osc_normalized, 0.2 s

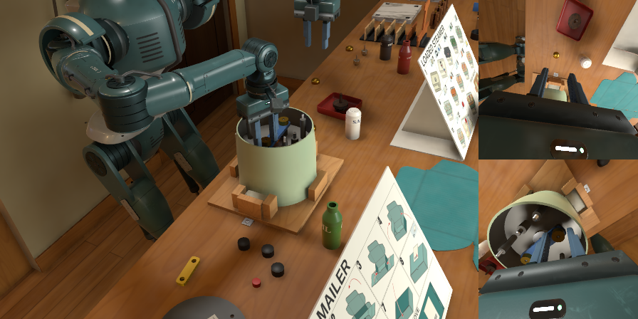R 444 -80 164, 0 0 -100, -46 -89 0, 34. L 427 267 255, 0 1 -100, 100 -1 0, 38. Base. Camera 882 -836 761, -45 66 -60, 86 50 -10

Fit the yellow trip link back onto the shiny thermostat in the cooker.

[-0.004, -0.005, 0.183, 0.000, 0.000, 0.000, 0.38, 0.000, 0.000, 0.000, 0.000, 0.000, 0.000, 0.30, 0.000, 0.000, 0.000]
